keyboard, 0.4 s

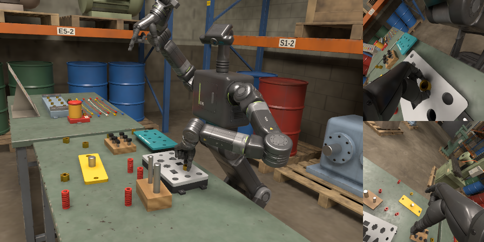R -145 52 1213, 0 100 0, -87 0 -49, 72, tips 15 -12 123, 15 105 124, 6 44 74, -10 40 68, -21 39 61. L 51 530 1182, -1 100 0, 26 0 -97, 16, tips 14 -25 124, 15 -66 125, 7 -45 63, -10 -43 56, -22 -42 51. Base. Camera 589, 1 27 96, 100 -5 0

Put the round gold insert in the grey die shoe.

R> a30 f42 w26 e1 x22 thumb 0 14 1 index 0 -19 1 L> r1 thumb -2 19 5 index -2 -18 5
